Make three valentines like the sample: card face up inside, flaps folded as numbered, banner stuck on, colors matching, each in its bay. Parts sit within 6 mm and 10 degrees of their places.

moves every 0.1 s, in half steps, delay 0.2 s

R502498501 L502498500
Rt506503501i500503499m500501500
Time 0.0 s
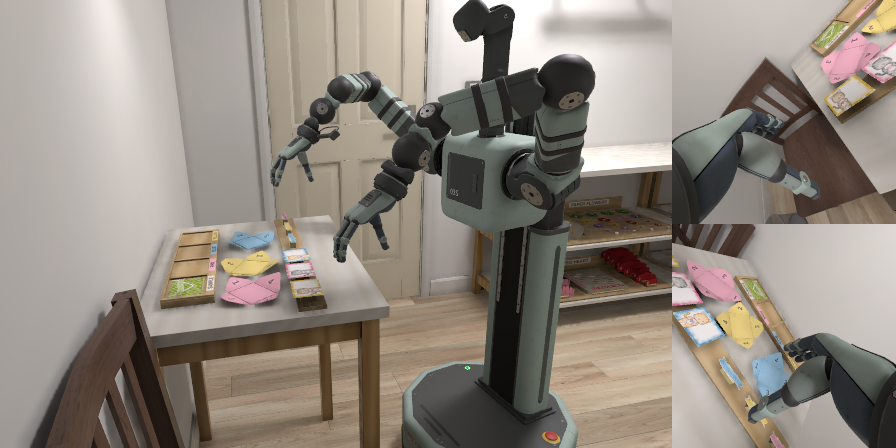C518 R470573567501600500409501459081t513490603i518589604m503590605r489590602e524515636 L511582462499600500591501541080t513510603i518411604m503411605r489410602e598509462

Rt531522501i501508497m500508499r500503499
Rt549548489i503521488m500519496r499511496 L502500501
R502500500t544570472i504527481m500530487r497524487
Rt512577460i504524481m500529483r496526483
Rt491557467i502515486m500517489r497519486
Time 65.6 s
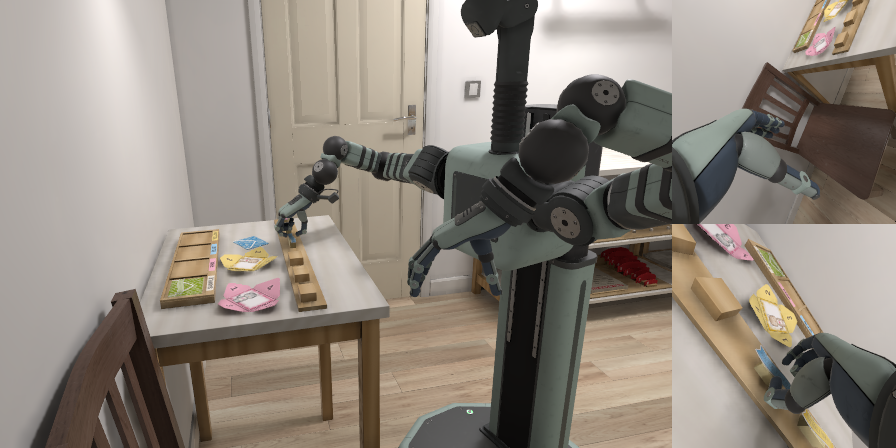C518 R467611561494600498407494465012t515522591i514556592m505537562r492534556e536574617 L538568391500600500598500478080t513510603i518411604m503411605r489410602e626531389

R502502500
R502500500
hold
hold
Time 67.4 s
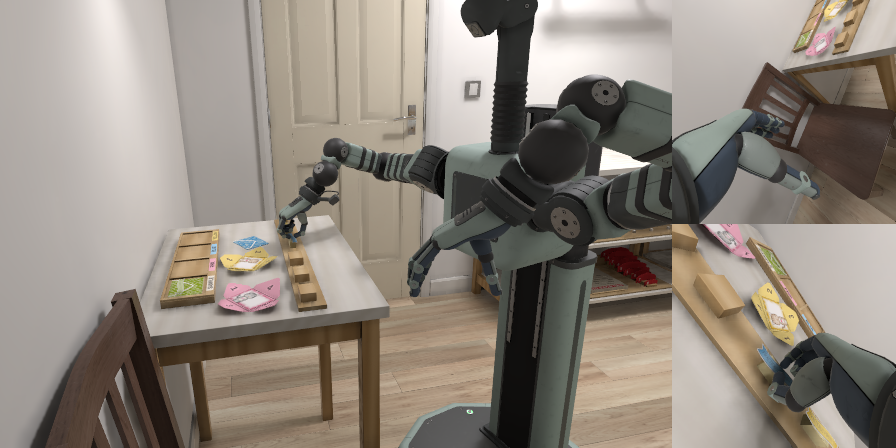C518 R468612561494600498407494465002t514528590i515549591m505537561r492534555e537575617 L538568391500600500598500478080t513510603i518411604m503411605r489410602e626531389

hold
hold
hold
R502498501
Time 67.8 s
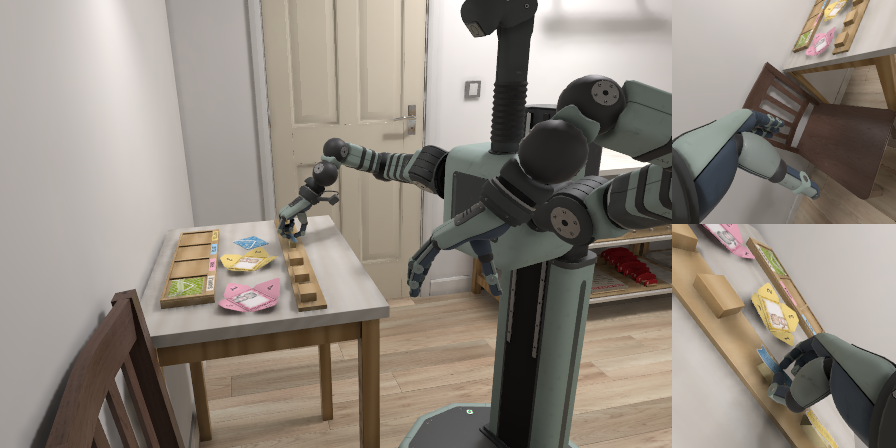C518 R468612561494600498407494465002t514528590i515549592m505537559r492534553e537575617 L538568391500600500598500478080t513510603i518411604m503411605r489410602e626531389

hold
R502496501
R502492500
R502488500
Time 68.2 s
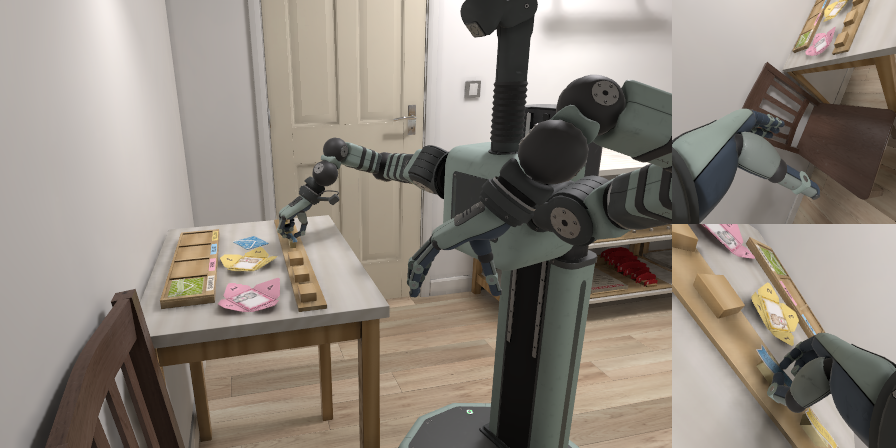C518 R468612561495600498407494465002t514528590i515549592m505537559r492534553e537575617 L538568391500600500598500478080t513510603i518411604m503411605r489410602e626531389

R502482500e496486501
R499474502e497482503
R479474507500492500500e492480502
R454480515500484500500
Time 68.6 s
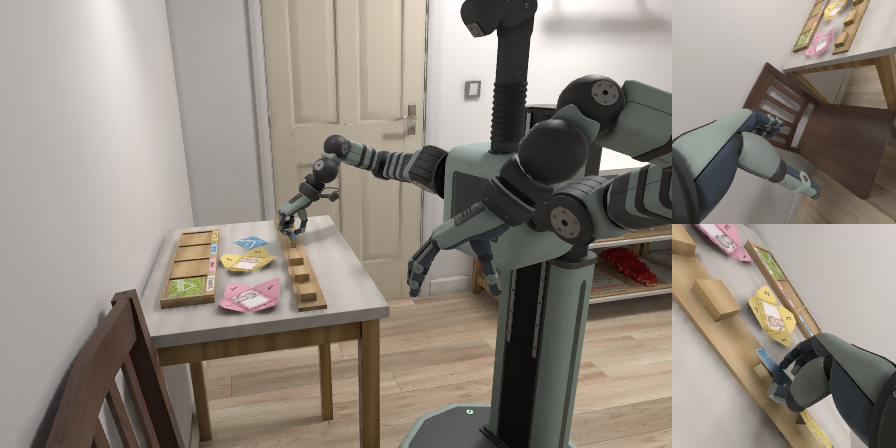C518 R468609561494600498407494465002t514528591i515549592m505537559r492534553e536574617 L538568391500600500598500478080t513510603i518411604m503411605r489410602e626531389

R432486524500474500500
R416490530500468500500
R407496532499464502500
R405502532500462502500
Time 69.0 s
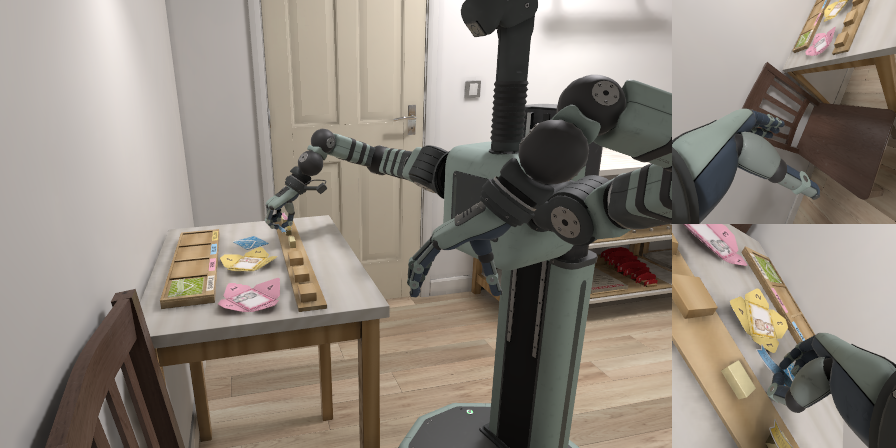C518 R457606565495600497412494452002t514528591i515549592m505537559r492534553e533569616 L538568391500600500598500478080t513510603i518411604m503411605r489410602e626531389

R415512530500464502500
R428522525500470502500
R453532519500480502500
R476534512500490502500
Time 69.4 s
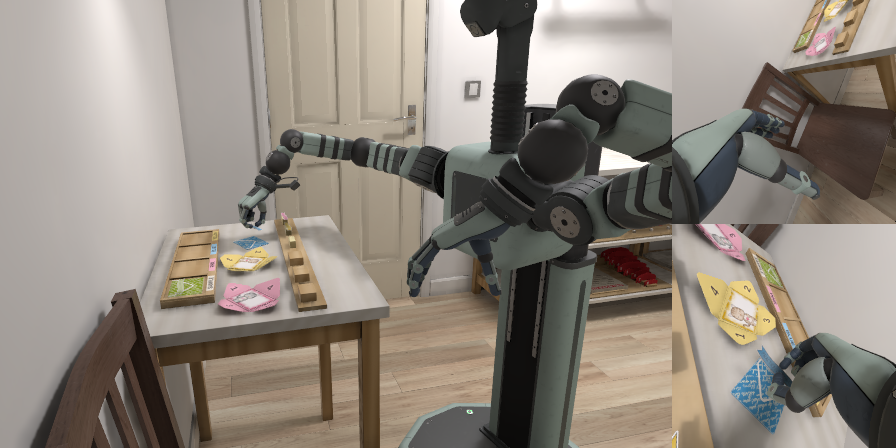C518 R438607570496600495428494431002t514528591i515549592m505537559r492534553e521562610 L538568391500600500598500478080t513510603i518411604m503411605r489410602e626531389

R493524506500496500500
hold
hold
hold
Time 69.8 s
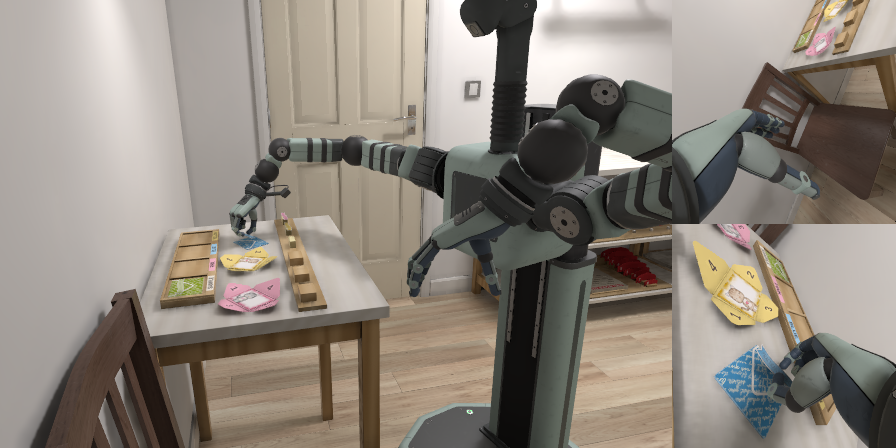C518 R433614573497600495433494426002t514528591i515549592m505537559r492534553e514559606 L538568392500600500598500478080t513510603i518411604m503411605r489410602e626531389

hold
hold
R502496500
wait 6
R504512499500508502500
R504528501500514502500
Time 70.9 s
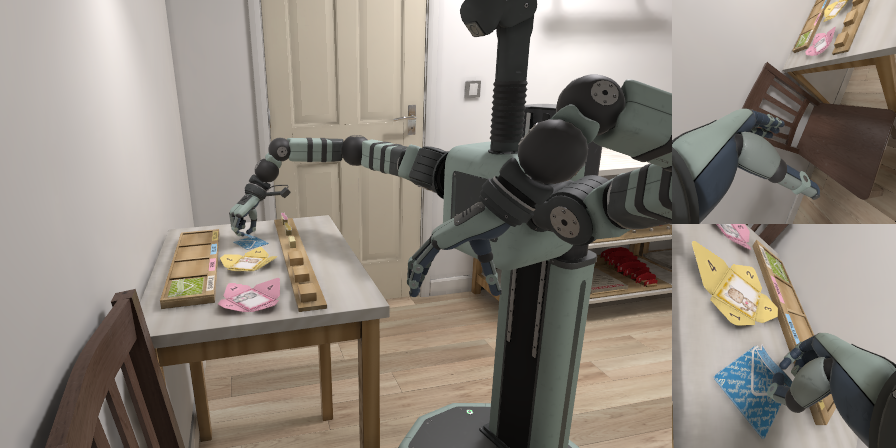C518 R433613572496600495433494426002t514528591i515549592m505537559r492534553e514559606 L538568391500600500598500478080t513510603i518411604m503411605r489410602e626531389

R505532503500512500500
R502524501
R502514501
hold
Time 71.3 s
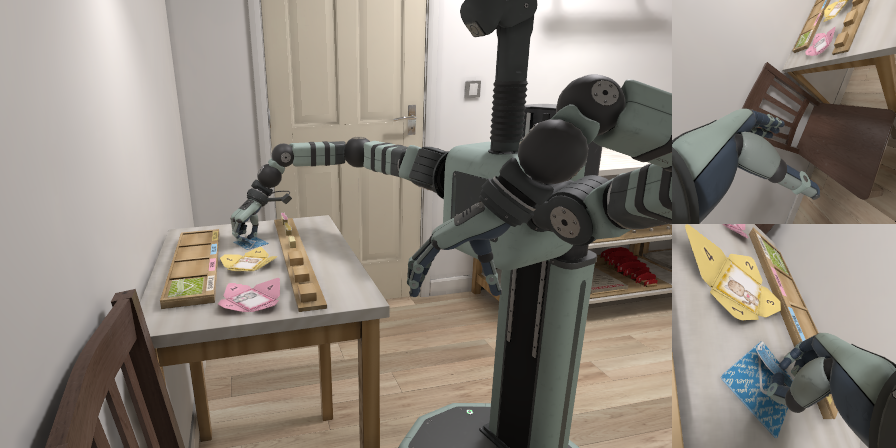C518 R433618573496600495428494431002t514528591i515549592m505537559r492534553e516561607 L538568392500600500598500478080t513510603i518411604m503411605r489410602e626531389

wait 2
Rt500501500
R502500500t500500501i500499500
Rt500499500i500501500
hold
Rt500498500i500502500
Rt500497500i500502500
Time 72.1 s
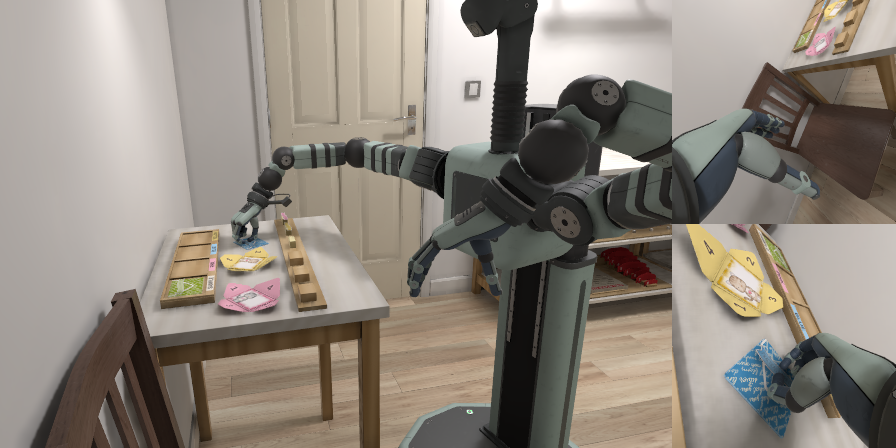C518 R433619573496600495428494431002t514528590i515549592m505537559r492534553e516561607 L538568391500600500598500478080t513510603i518411604m503411605r489410602e626531389

Rt500493502i499506500
Rt500490500i499509500m500500502r500500501
Rt499486501i498512500m500500503r500500502
Rt498483499i498511500
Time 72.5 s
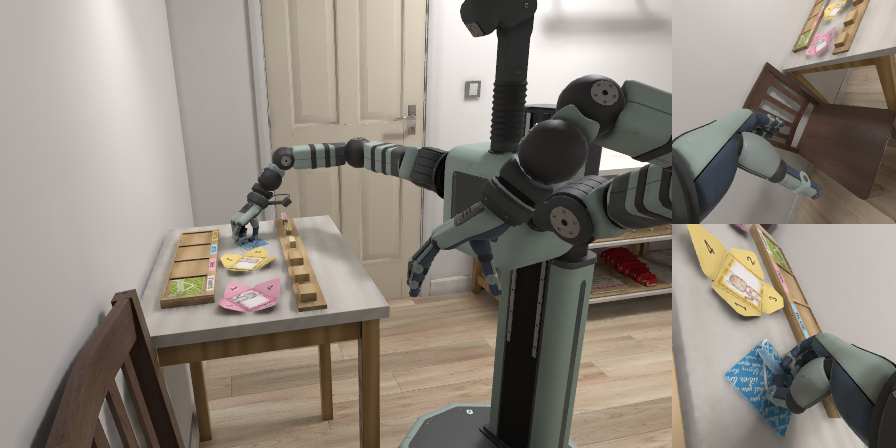C518 R433620573496600495428494431008t514524590i515553592m505537559r492534553e516561607 L538568391500600500598500478080t513510603i518411604m503411605r489410602e626531389

Rt498485499m500500502r500500502
Rt498490498
hold
R503502503t501498497
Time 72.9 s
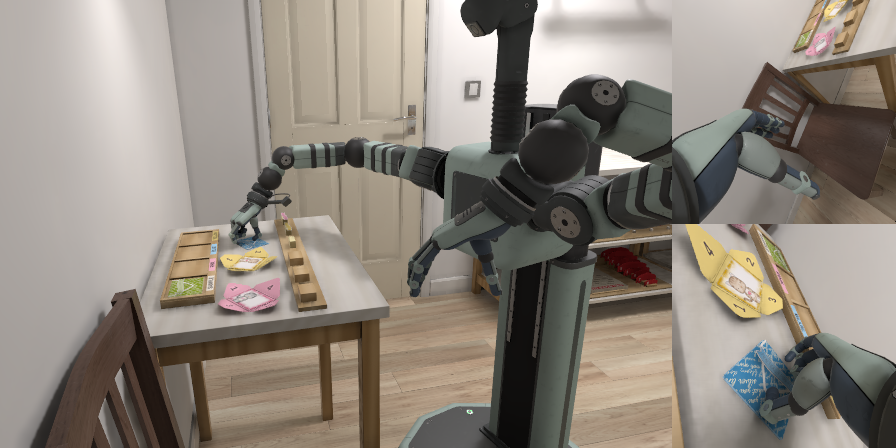C518 R433619572496600495428494431030t512508591i513565592m505536562r492534555e516561607 L538568391500600500598500478080t513510603i518411604m503411605r489410602e626531389

R503498503
R502496501t502500497
R503490503503502497500t502500497
R507482504508502492500t501502499
